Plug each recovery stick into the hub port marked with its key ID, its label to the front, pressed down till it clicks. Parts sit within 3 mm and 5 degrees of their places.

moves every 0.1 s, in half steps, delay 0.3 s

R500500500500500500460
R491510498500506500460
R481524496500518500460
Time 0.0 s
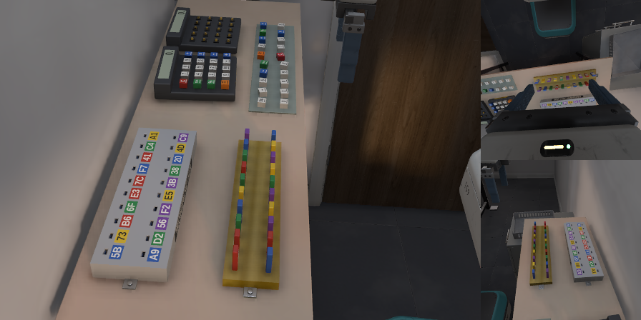C537 R538590429500600500488500401110e627508428

R468542494500536500460
R460554492500554500460
R457562490500568500460
R457564490500574500460
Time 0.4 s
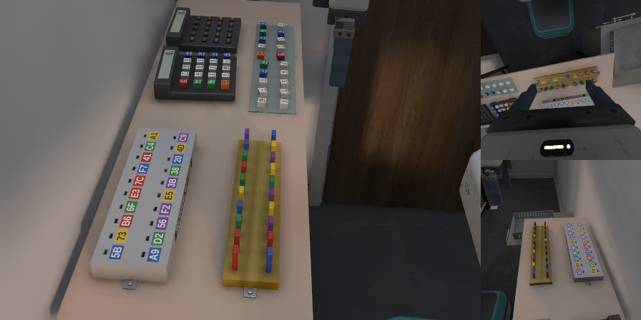C537 R535594429500600500479500402094e624508428

R460564492500574500460
R462566494500574502460
R466568493500576502500
R470570494498576502500
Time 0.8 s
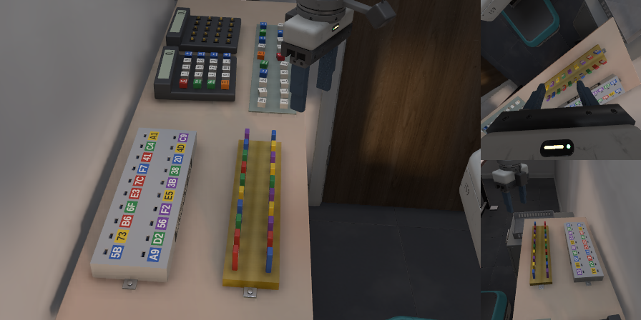C537 R526607427501600500435501424058e611509428

R474568495498574500500
R479568496500570500500
R485562497500556500500
R493552497500538502500
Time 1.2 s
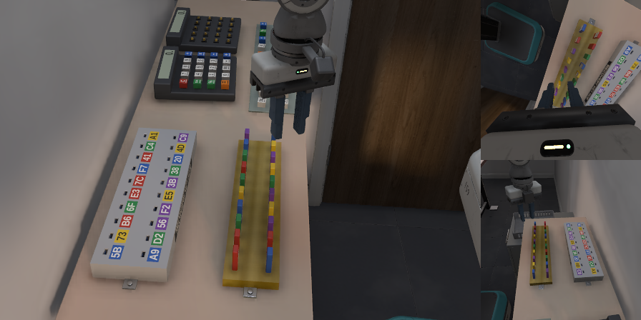C537 R519621425500600500405500469023e598513427

R498538500500522502500
R500524500
R500514500
hold
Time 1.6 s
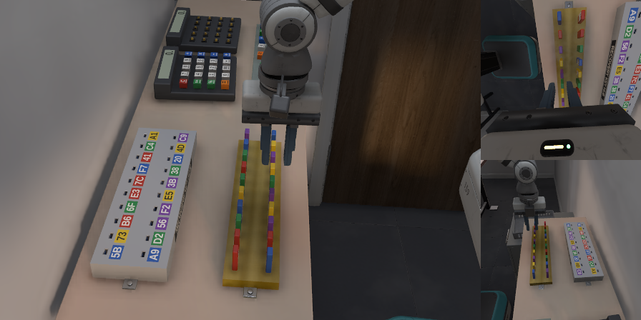C537 R516633425500600500400500505022e589516427

hold
hold
hold
R500512500
R498526500
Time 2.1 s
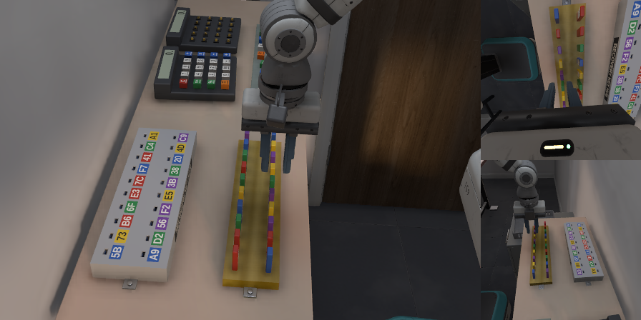C537 R516636425500600500400500507022e587517427

R498536500
R498538500
R500544500
R500552500
R500550500
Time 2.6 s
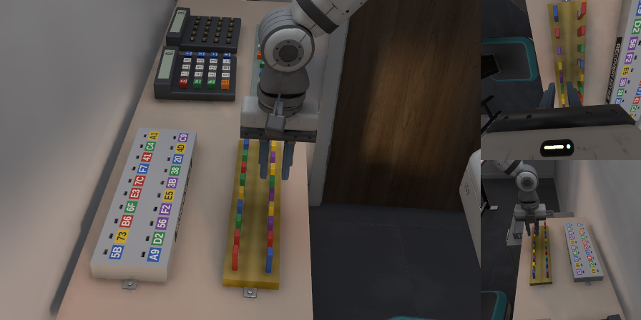C537 R516641425500600500400500507022e583519427

R500538500500500500477
R500518500
hold
hold
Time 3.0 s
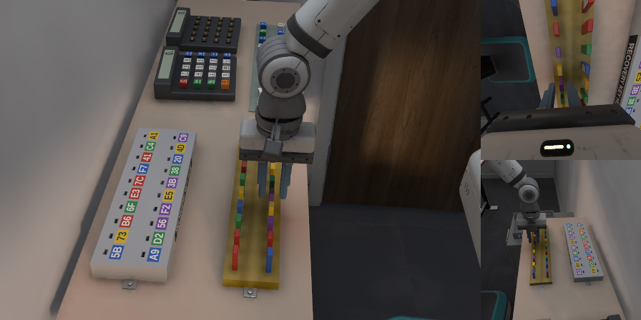C537 R516651425500600500400500507022e577523426

R502500500
hold
R502496500
R500480500
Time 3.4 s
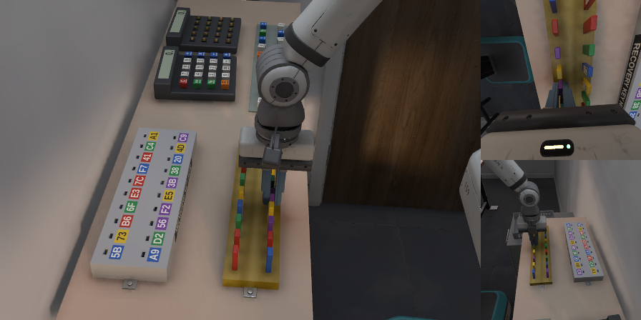C537 R516653425500600500400500507007e575524426

R500462500500498498500
R494450501500486500500
R484448503500470500500
R471454508500440500500
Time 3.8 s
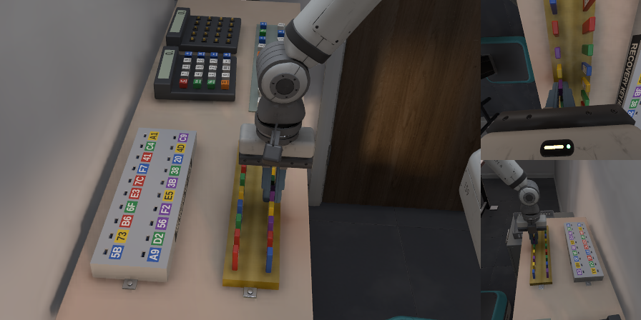C537 R516651425500600500400500506007e576523426

R457466511500412500500
R450478514500394500500
R446486515500386500500
R446492515500384500500
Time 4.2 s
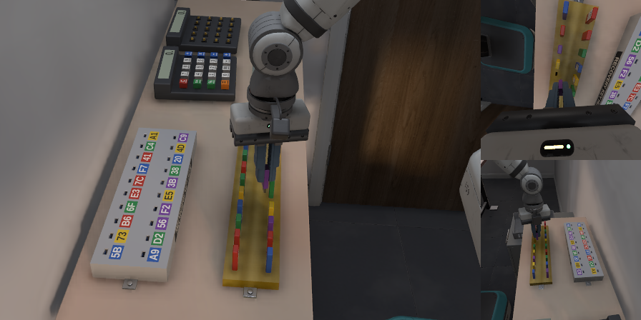C537 R512640426500600500403500475007e581520427

R444496514500384500500
R444498514500382502500
R444500516500382502500
R444500516500384502500
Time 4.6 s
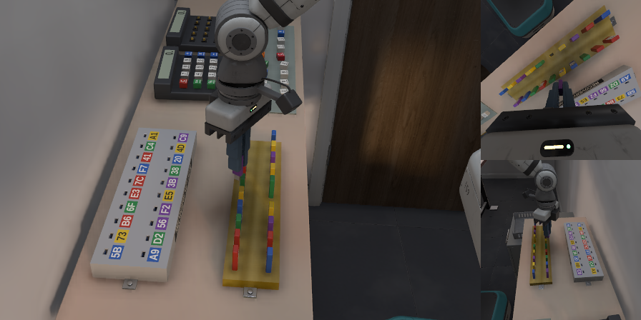C537 R500638429501600500453500412007e575524428

R444500514500384500500
R444500514500382500500
R444502514500382502500
R446506515500388502500
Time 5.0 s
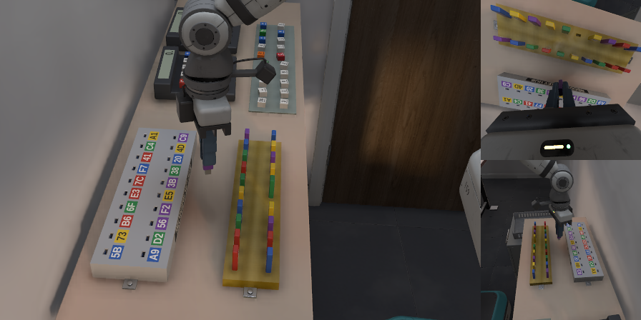C537 R488637432500600500535499406007e567529429

R448510515500398502500
R455520511500422502500
R467528509500450500500
R483528506500476500500
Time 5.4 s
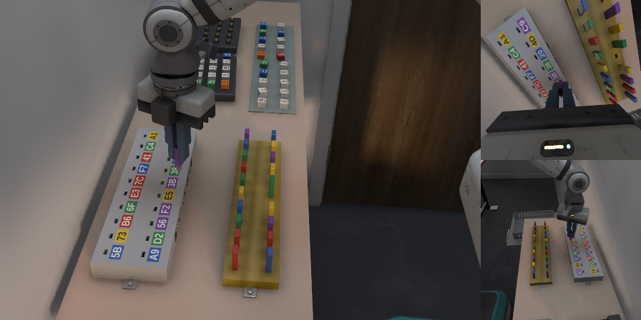C537 R476638435501600500593499462007e559537431

R494520501
R502510500
hold
hold
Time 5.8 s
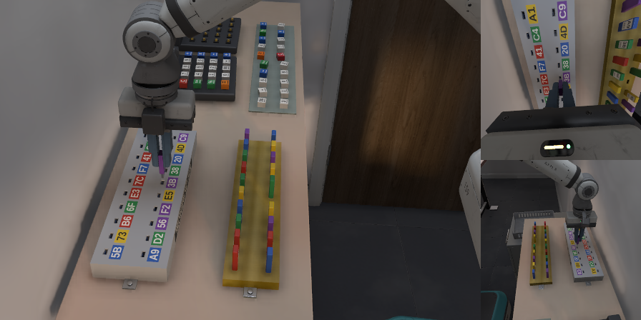C537 R470644436501600500600499493007e553544432

R500498500
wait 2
R498504500
R496510501
R496514503
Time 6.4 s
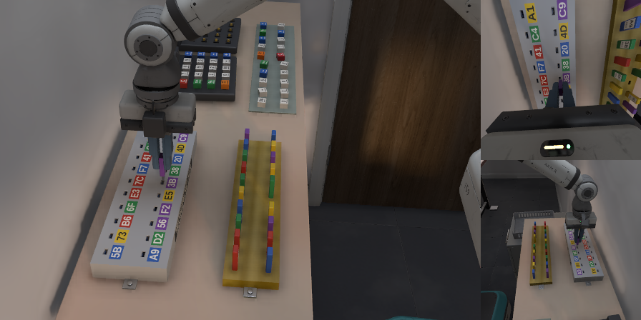C537 R470644436500600500600500493007e552544432

R498516502
R500522500
R500528500
R500522500
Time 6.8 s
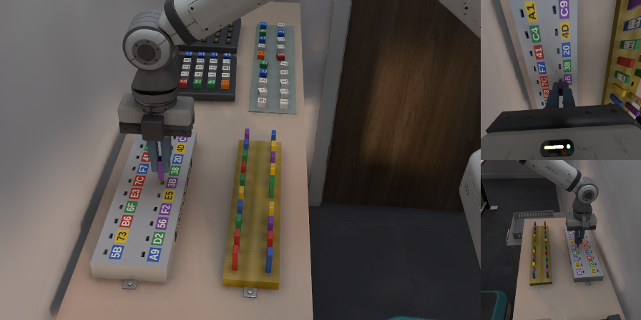C537 R470647436500600500600500493007e551545432

hold
R500512500
hold
hold
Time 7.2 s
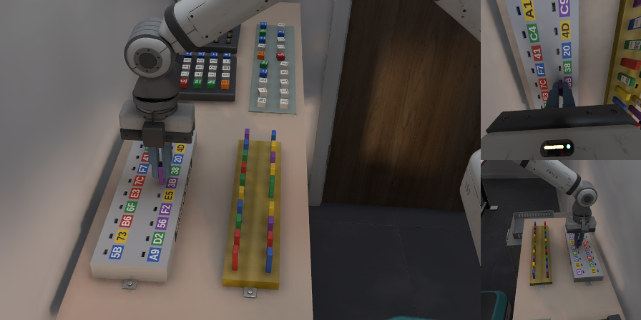C537 R470649436500600500600500493007e550547432

R500506500
R500500500
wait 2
R500500500500500502510
R500500500500500500509
R500502500500500500500
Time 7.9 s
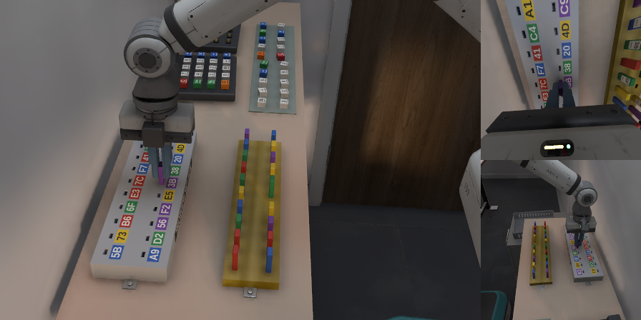C537 R470649436500600500600500493007e550546432

hold
hold
R500494500500500500507
R500472500
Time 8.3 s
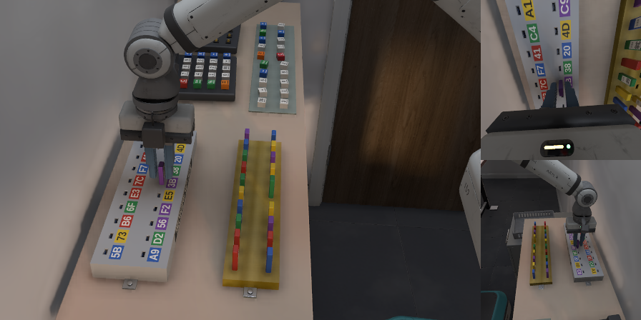C537 R470650436500600500600500493016e550546432

R506450499
R534436497
R564438495
R593458493
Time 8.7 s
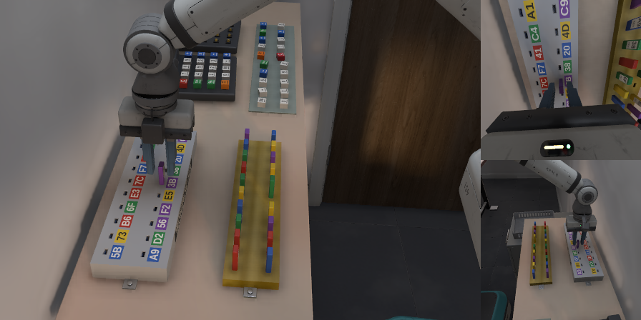C537 R470646436500600500600500493023e551546432

R609486492
R606508490
R592518491
R568528494
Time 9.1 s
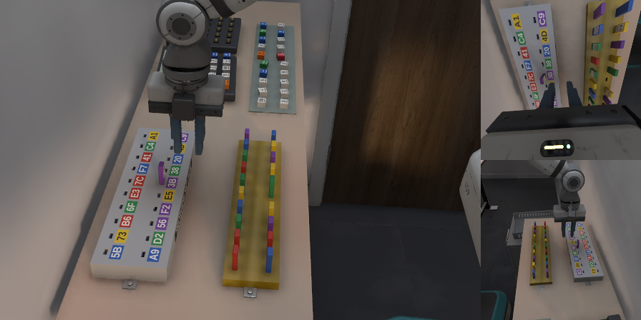C537 R485636435500600500600500493023e563533431

R544536497
R522534499
R508526500
R502512500
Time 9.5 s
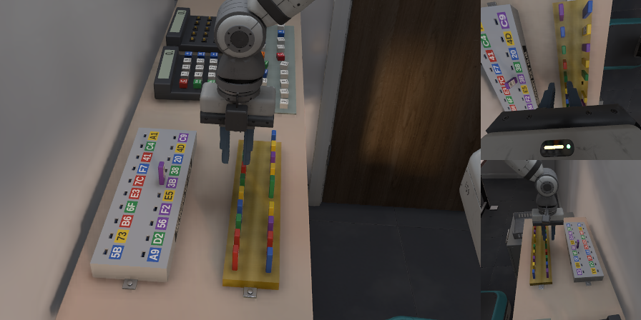C537 R502640434500600500600500493023e574525431

R500504500
hold
hold
R500518500
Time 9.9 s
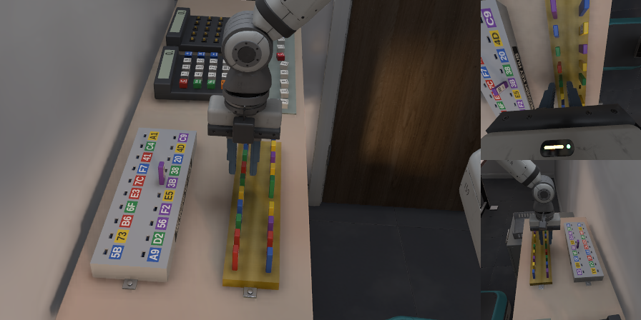C537 R504645434500600500600500493023e573525431

R502536500
R502542500
R500534500500500500477
R500520500
hold
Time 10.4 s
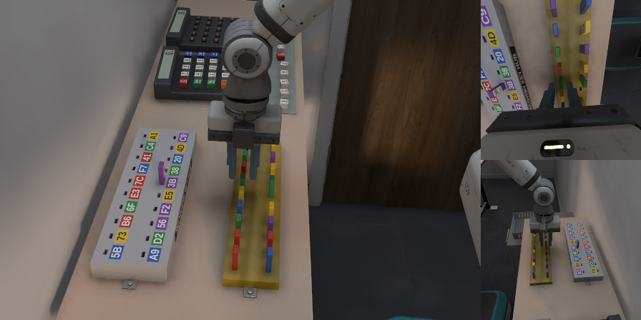C537 R504649434500600500600500493023e571527431

hold
hold
hold
R500496500
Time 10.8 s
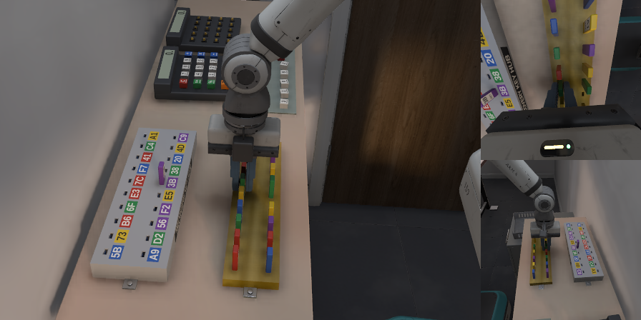C537 R504654434500600500600500493008e568529431

R500478500
R498460498500502500500
R491450496500514500500
R478450494500532500500
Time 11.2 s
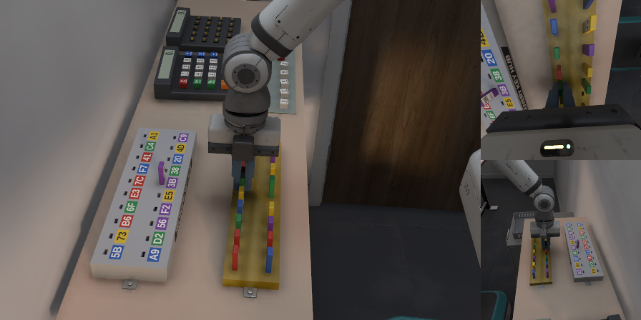C537 R504653434500600500600500493007e568529431

R463460491500562500500
R451472488500588500500
R444484485500606500500
R444492485500614500500
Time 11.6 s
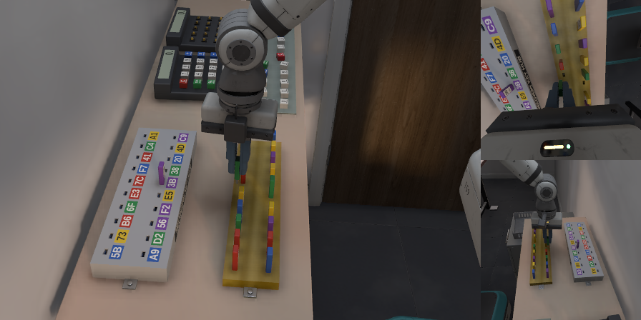C537 R501643433500600500597500477007e572526430

R444496485500616500500
R442498485500616500500
R440500484500616500500
R441500483498616502500
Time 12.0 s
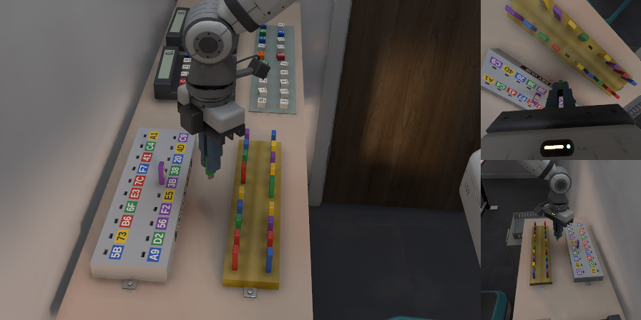C537 R489640430500600500553500415007e567530429

R442500485500618502500
R442500485500618500500
R440502486500616500500
R442502485500616502500
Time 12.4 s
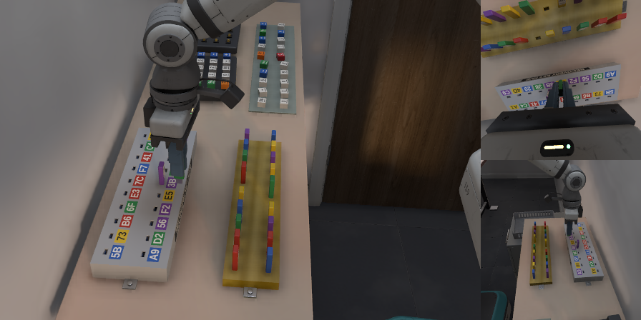C537 R477639427500600500472500404007e559537427

R442504485500612502500
R444508485498604502500
R452518487498578502500
R465524491500548500500
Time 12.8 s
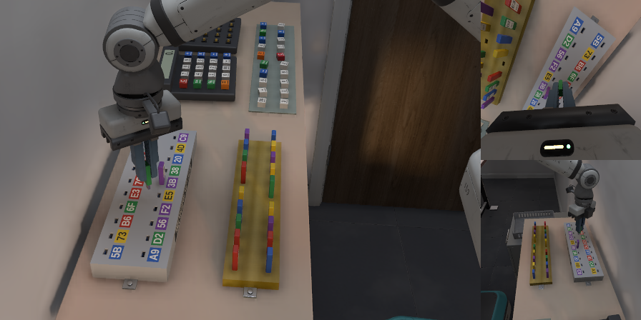C537 R464640423501600501410501457007e551546426

R482524493500522500500
R493520497500508500500
hold
hold
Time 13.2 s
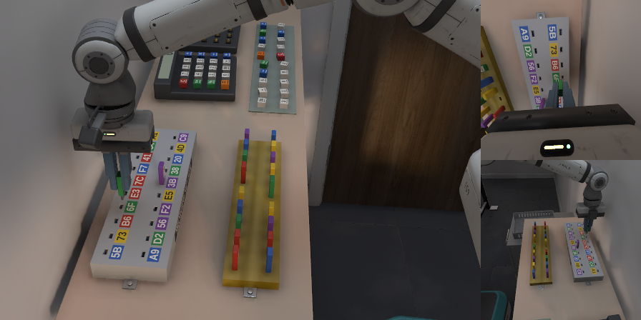C537 R455644421501600500400501505007e543556425

hold
R500510500
R500520500
R500526500
R502526500
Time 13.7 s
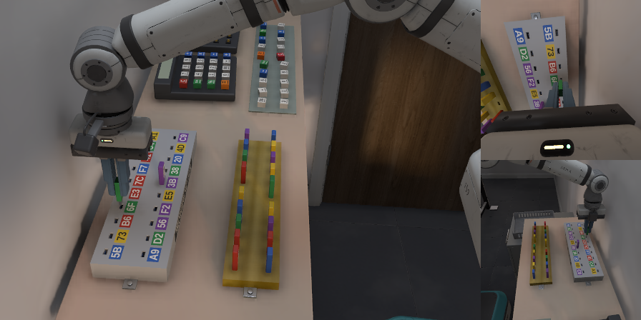C537 R455645421500600500400500507007e542558424

R502528500
R500532500500500500500
R500528500
R500526500
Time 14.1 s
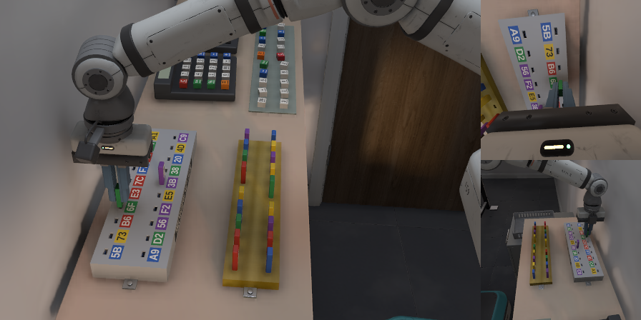C537 R455649421500600500400500507007e541560424

R500514500
R500504500
R500500500
hold
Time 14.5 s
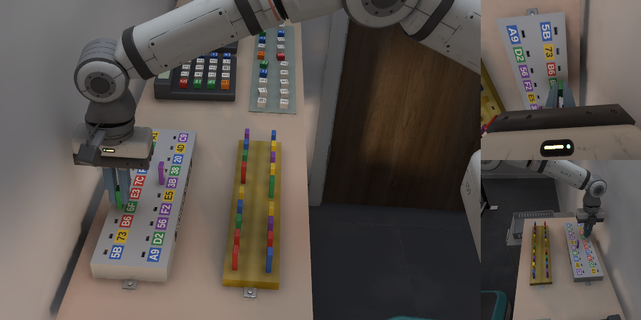C537 R455650421499600500400499507007e541560424

hold
R500500500500500500510
R500500500500500500505
hold
hold
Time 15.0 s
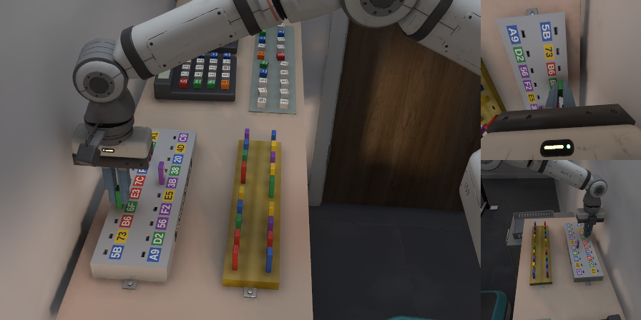C537 R455650421500600500400500507007e541560424

R502488500500500500510
R500466500
R512444498
R532430497
